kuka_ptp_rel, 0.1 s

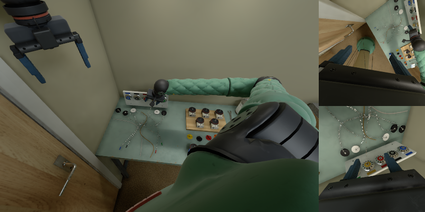R joints 19 69 -40 123 -136 64 -85, 643 -408 186, 45 5 -89, 62 70 35, 70. L joints 158 8 -136 120 153 -52 58, 541 -52 634, 0 0 -100, 0 -100 0, 110. Torso joints 888. Camera 122 -56 845, 52 -42 -75, -63 -78 0

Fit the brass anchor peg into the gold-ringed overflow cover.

R: PTP_REL {A1 -1.31, A2 0.44, A3 0.37, A4 1.24, A5 -3.19, A6 -1.36, A7 2.17}
